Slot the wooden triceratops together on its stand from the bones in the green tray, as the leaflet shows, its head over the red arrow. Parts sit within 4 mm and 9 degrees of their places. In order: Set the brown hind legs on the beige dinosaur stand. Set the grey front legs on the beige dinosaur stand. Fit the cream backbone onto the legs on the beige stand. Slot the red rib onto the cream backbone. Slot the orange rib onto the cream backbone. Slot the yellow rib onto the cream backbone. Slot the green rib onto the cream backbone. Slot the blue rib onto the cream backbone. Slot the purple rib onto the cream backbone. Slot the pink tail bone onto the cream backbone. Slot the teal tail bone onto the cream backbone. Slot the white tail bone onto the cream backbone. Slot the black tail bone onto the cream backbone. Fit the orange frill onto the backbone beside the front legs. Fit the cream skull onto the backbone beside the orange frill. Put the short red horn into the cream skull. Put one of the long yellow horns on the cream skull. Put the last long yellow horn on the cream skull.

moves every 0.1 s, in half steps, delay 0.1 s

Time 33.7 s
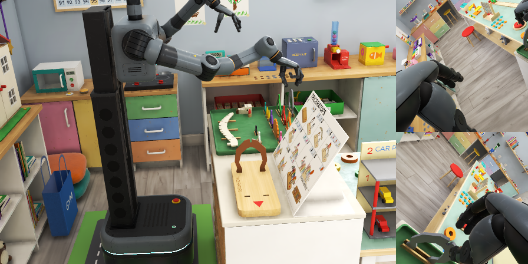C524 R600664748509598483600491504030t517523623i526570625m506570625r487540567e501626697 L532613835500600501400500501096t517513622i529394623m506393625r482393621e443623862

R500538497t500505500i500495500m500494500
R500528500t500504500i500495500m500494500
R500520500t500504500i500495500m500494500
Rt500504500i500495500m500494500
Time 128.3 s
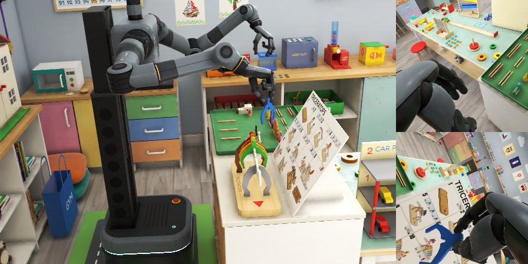C524 R552632611528590466594482530001t516534623i524558625m506545563r486543557e428608610 L573639807478595477408488537042t517483624i526424625m506424624r487460566e485636831

R470488427501538498500
R470488427501538498500
R470490427501538498500t504510497
R472490426501538498500
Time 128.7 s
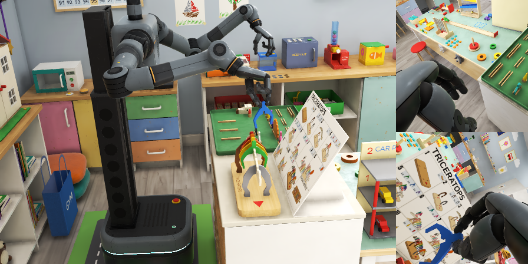C524 R545628592517590460598481499001t516534623i524558625m506545563r486543557e425611611 L573640807478595477408488537042t517483624i526424625m506424624r487460566e485636831

R473494427501536498500
R473506430500536500500
R474524435500534500500e500500500
R481546452500526500500e496506502
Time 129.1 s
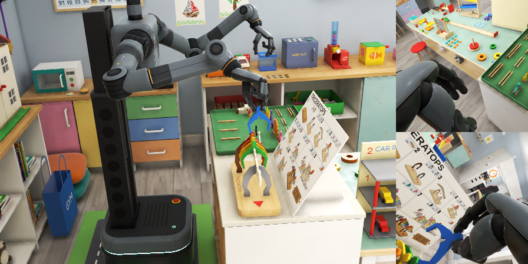C524 R539628579508590458595480475001t517533623i524558625m506545563r486543557e425612611 L573640807478595477408488537042t517483624i526424625m506424624r487460566e485636831

R488562468498516499500e495514503
R495568485498508499500
R498568496
R500562500
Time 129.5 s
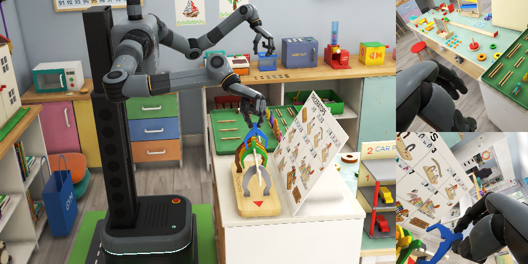C524 R536639571503590457590480462001t517533623i524558625m506545563r486543557e424615612 L573640807478595477408488537042t517483624i526424625m506424624r487460566e485637831

R500550500
R499530502
R499512502
hold
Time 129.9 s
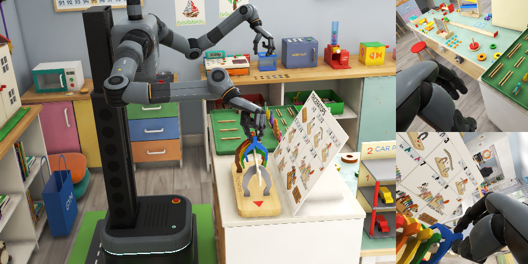C524 R536649571503590457590479462001t517533623i524558625m506545563r486543557e423619613 L573640807478595477408488537042t517483624i526424625m506424624r487460566e485637831

R500502500
R500502500500498500500
R500502500499492507500
R500504500498486511500
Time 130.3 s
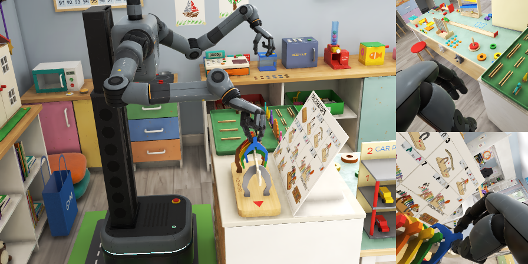C524 R536650571503590457591480464001t517533623i524558625m506545563r486543557e423619613 L573640807478595477408488537042t517483624i526424625m506424624r487460566e485637831

R501506498498488509500
R500508500
R500512500
R500516500
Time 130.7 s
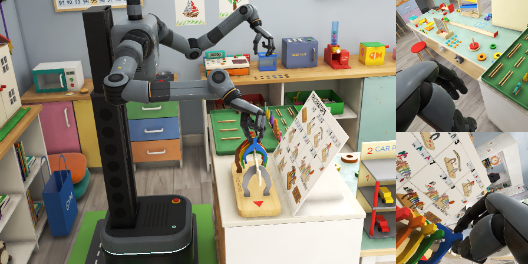C524 R536651571501590456594484470001t517533623i524558625m506545563r486543557e424617612 L573640807478595477408488537042t517483624i526424625m506424624r487460566e485637831

R500520500
R499524502
R500524500
R500522500
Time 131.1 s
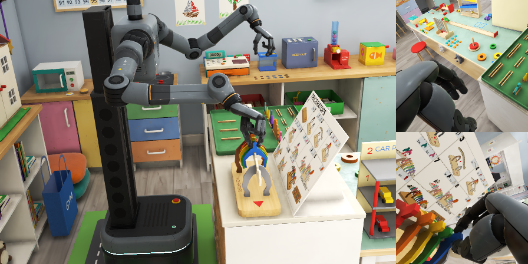C524 R536655571501590456594484470001t517533623i524558625m506545563r486543557e424619613 L573640807478595477408488537042t517483624i526424625m506424624r487460566e485637831

R500516500
hold
hold
Rt501508498i499492497
Rt501503499i500497499
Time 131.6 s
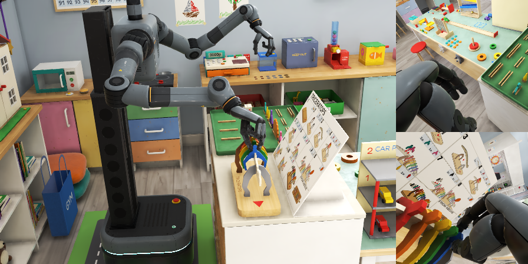C524 R536657571501590456594484470001t517534623i524558625m506545563r486543557e424620613 L573639807478595477408488537042t517483624i526424625m506424624r487460566e485637831

Rt500499500i500501500
Rt500498500i500501500
Rt500498500i500502500
Rt500498500i500502500
Rt501496500i501504500
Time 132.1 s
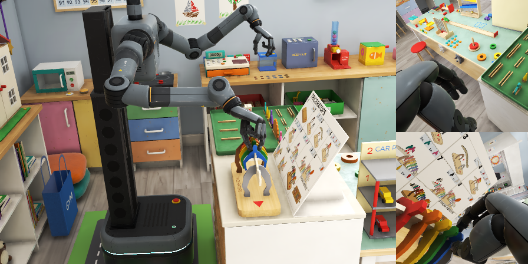C524 R536657571501590456594484470005t517531623i525560625m506545563r486543557e424620613 L573640807478595477408488537042t517483624i526424625m506424624r487460566e485637831

Rt500497500m500499503r500499502
Ri500503500m500500506r500499505
Ri500502500m500500506r500499505
Rm500500506r500499506
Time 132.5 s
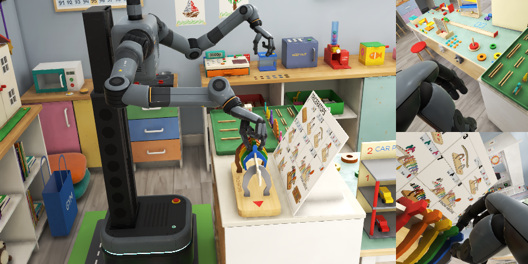C524 R536657571501590456594484470010t517528623i525564625m506544569r487542561e424620613 L573640807478595477408488537042t517483624i526424625m506424624r487460566e485637831

Rm500500505r500499505
Rm500500505r500499504
Rm500500503
hold
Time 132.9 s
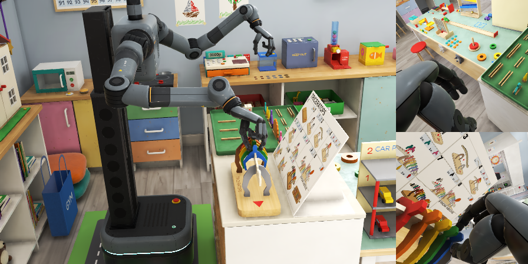C524 R536657571501590456594484470010t517528623i525565625m506544575r487540566e424620613 L573640807478595477408488537042t517483624i526424625m506424624r487460566e485637831

R500498500t500496500i500503500r500500501
R500476503t500491500i501509500e500480494
R502454510500498500500
R507444535502490501500
R515448563503480503500
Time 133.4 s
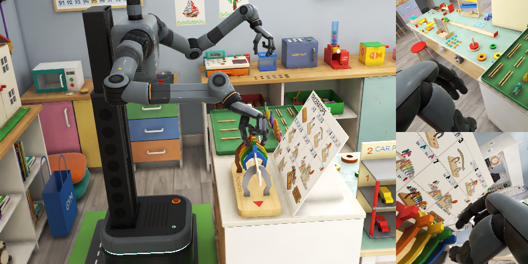C524 R536650572502590456594484471022t517520623i526573625m506544575r487540567e423616612 L573639807478595477408488537042t517483624i526424625m506424624r487460566e485636831

R521474584505472504500
R524504595507468504500
R526520599507468504500e508488497
R526524599507468504500
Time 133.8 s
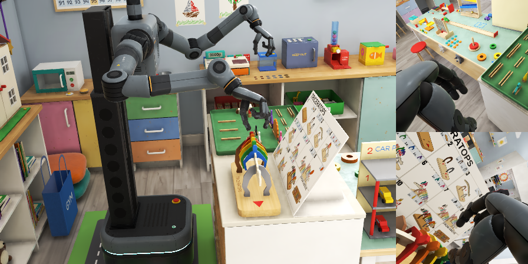C524 R541646591508591460599487491023t517519623i526574625m506544575r487540567e424613612 L573640807478595477408488537042t517483624i526424625m506424624r487460566e485637831

R525524597506468505500
R526524599506468502500
R526524599506468502500
R525524597507468504500
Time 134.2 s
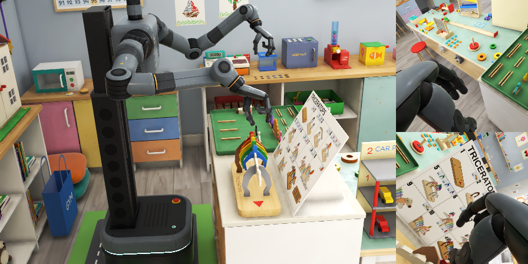C524 R547651612514593467598490514023t517519623i526574625m506544575r487540567e428612611 L573640807478595477408488537042t517483624i526424625m506424624r487460566e485637831

R525522597507468504500
R527522597507468504500
R527524597506466502500
R527524597506466502500
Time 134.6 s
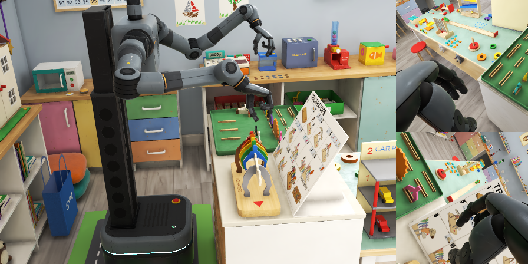C524 R552655634518595474593492537023t517519623i526574625m506544575r487540567e437612611 L573639807478595477408488537042t517483624i526424625m506424624r487460566e485637831

R526524599507468504500
R526522599507468504500
R527522597507468504500
R527524597507468504500
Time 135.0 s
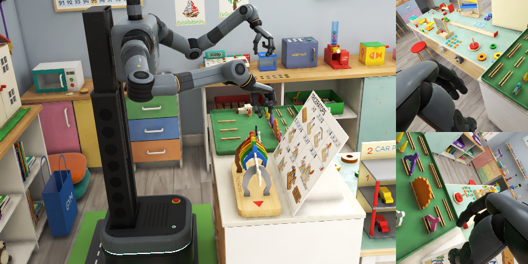C524 R557660653521596482583493555023t517519623i526574625m506544575r487540567e445617613 L573639807478595477408488537042t517483624i526424625m506424624r487460566e485637831

R526524599506468502500
R526524599506468502500
R526522599507468504500
R526522596507468504500
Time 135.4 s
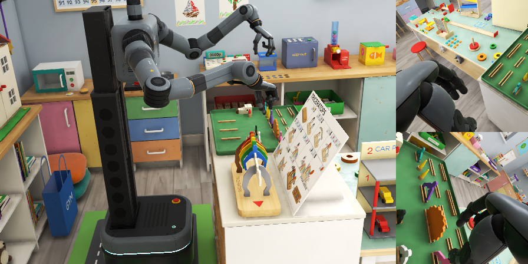C524 R564665677521597492565492575023t517519623i526574625m506544575r487540567e462626621 L573640807478595477408488537042t517483624i526424625m506424624r487460566e485637831

R527522597506468502500
R526522599506468502500
R526522596506468502500
R524522589506470502500
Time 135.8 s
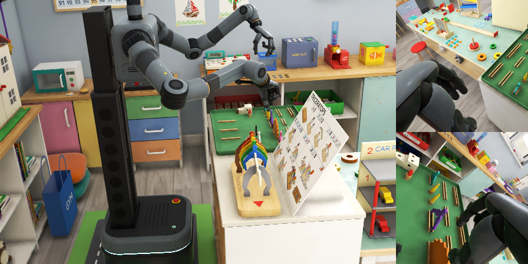C524 R569670699519598501545490589023t517519623i526574625m506544575r487540567e476631632 L573640807478595477408488537042t517483624i526424625m506424624r487460566e485637831

R520518575506476502500
R514512554504484501500
R507508529503492500500
hold
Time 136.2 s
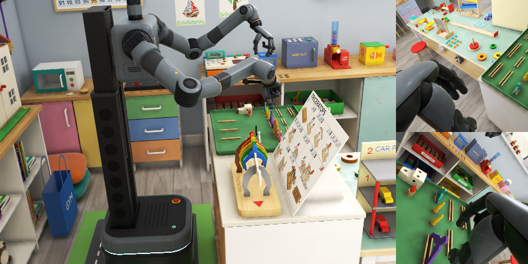C524 R573673713516598507532488594023t517519623i526574625m506544575r487540567e483632640 L573640807478595477408488537042t517483624i526424625m506424624r487460566e485637831

R498502499500500500500
hold
R500504500t500503500i500498500
R501518498t500505500i499495500
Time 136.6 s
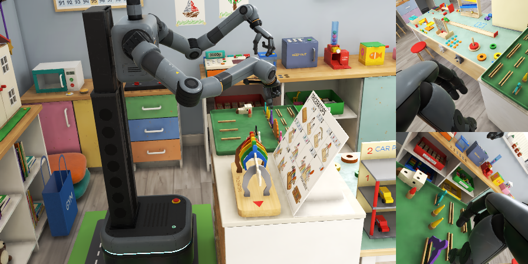C524 R573673714516598507530488594023t517519623i526574625m506544575r487540567e484632641 L573639807478595477408488537042t517483624i526424625m506424624r487460566e485637831

R501534498
R500540500t500504500i499495500
R500538500t500503500i499495500
R500530500t500503500
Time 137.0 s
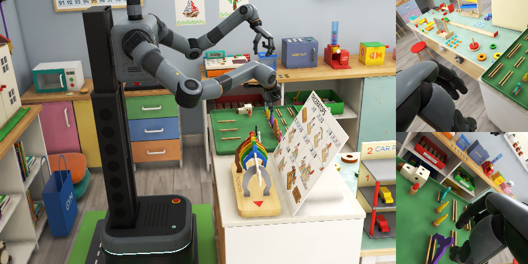C524 R573678714516598507531488594016t517524623i526569625m506544575r487540567e483634642 L573640807478595477408488537042t517483624i526424625m506424624r487460566e485637831

R500520500t500503500i499495500
R498512499t500503500i499495500
Rt500503500i499495500
Rt500504500i499495500
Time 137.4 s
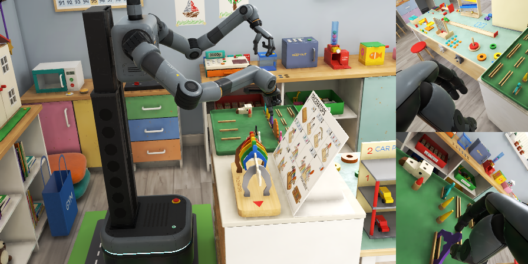C524 R573683714516598507531488594009t517527623i525562625m506544575r487540567e483636643 L573640807478595477408488537042t517483624i526424625m506424624r487460566e485637831

Rt500504500i499495500
Rt500504500i499495500
R500500500t500504500i499494500
R500488500t501502499i500496498
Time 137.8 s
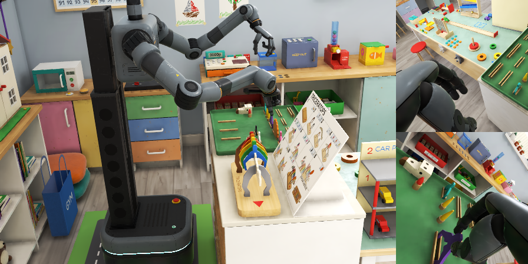C524 R573683714516598507531488594004t517531624i524558626m506544575r487540567e483636643 L573640807478595477408488537042t517483624i526424625m506424624r487460566e485637831

R500476500t501506498i500493497m500500498r500500498
R500464500t501510497i499490495m500500497r500500497
R500456500500498500500i499491496
R500456500t501511497m500500497r500500497
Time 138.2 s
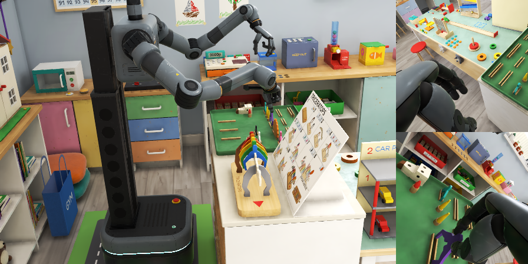C524 R573677714517598507530488594002t516531623i524556624m506544572r487540565e483633641 L573640807478595477408488537042t517483624i526424625m506424624r487460566e485637831

R500466500t502511497m500500497r500500497
R500482500t503511497m500500497
Ri499491497m500500497r500500497
hold
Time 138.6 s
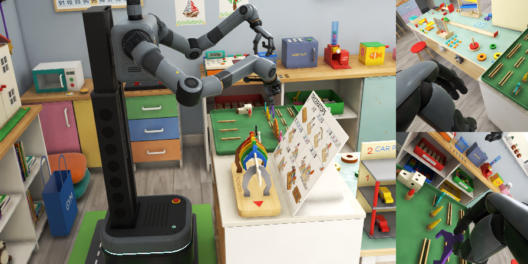C524 R573670714517598508530488595002t515532623i524556624m506544569r487540562e484632641 L573640807478595477408488537042t517483624i526424625m506424624r487460566e485637831

Rt503510498m500500497r500500497
R499498502
R498476499t503509498i499490496m500500497r500501498
R498452493500502500500
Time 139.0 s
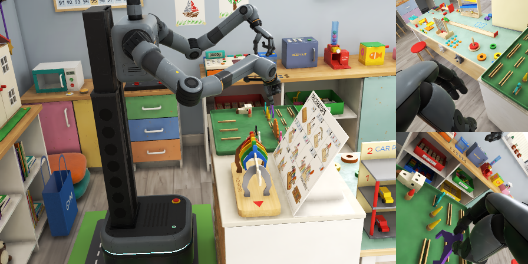C524 R573670714516598508530488595002t516532623i524556625m506544566r487540559e484632641 L573640807478595477408488537042t517483624i526424625m506424624r487460566e485637831

R494432474500510500500
R488428450500518500500m500501499r500501499
R480444425500524500500
R476462408500528500500e446470440
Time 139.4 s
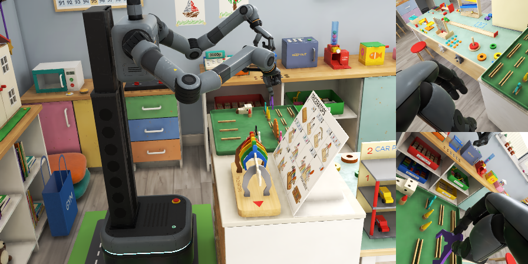C524 R572657708517598506537488592002t516532623i524556625m506544564r487542557e482627635 L573640807478595476408488537042t517483624i526424625m506424624r487460566e485637831

R474476401499532502500e437470441
R474482401500532503500e435470447
R474484401500532503500
R477482401500532500500
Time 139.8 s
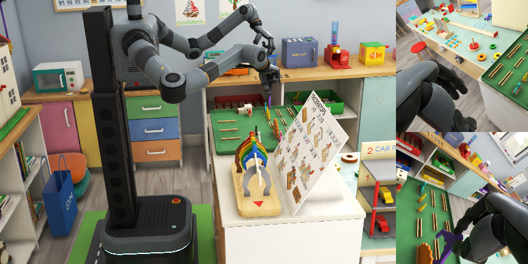C524 R566650685518598502559488580002t516532623i524556625m506545564r487542557e465620620 L573639807478595477408488537042t517483624i526424625m506424624r487460566e485636831

R475482400500532500500
R474484401499532502500
R474484401499532502500
R475482400499534502500
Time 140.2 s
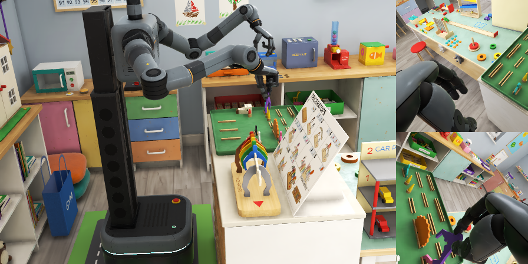C524 R561645663518598497577488563002t516532623i524556625m506545564r487542557e451612613 L573639807478595477408488537042t517483624i526424625m506424624r487460566e485636831

R475482403499534502500
R475482403499532502500
R475484400499532502500
R475482400497532500500
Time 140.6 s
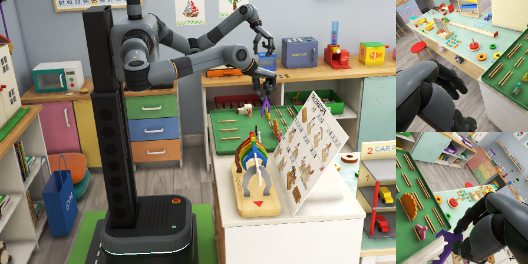C524 R556641644516598494589488545002t516532623i524556625m506545564r487542557e441605610 L573640807478595476408488537042t517483624i526424625m506424624r487460566e485636831

R475482400497532500500
R475484400499534502500
R475484400499534502500
R475482400499534502500
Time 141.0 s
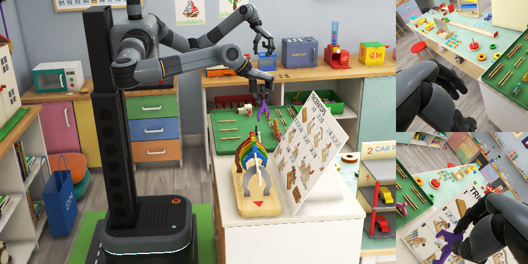C524 R551637622514598490597488522002t516532623i524556625m506545564r487542557e432603610 L573639807478595476408488537042t517483624i526424625m506424624r487460566e485636831

R474484398499534502500
R474484398499532502500
R477484398499532502500
R477484398500534500500e496488499
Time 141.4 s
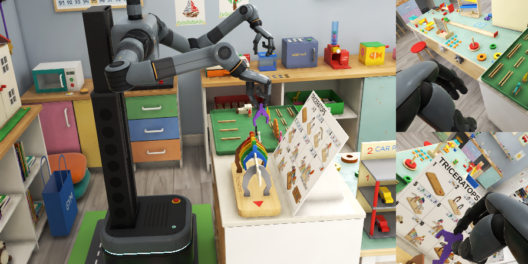C524 R544632597510599486599489495002t516532623i524556625m506545564r487542557e427605610 L573639807478595477408488537042t517483624i526424625m506424624r487460566e485636831

R475484400499534502500
R475488403499532502500t503510497r500501499
R479502411497530500500
R481524423497526500500
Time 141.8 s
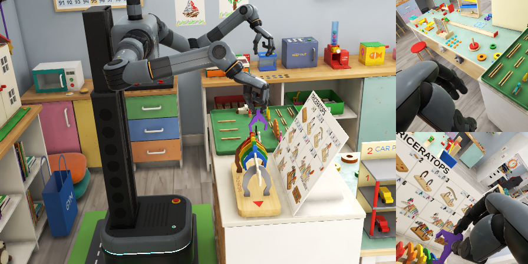C524 R539629576506599484595490471002t516532623i524556625m506545564r486543556e428603610 L573639807478595477408488537042t517483624i526424625m506424624r487460566e485636831

R487546444499518502500
R492562467500510500500
R495568485
R498568496498502499500e493514502
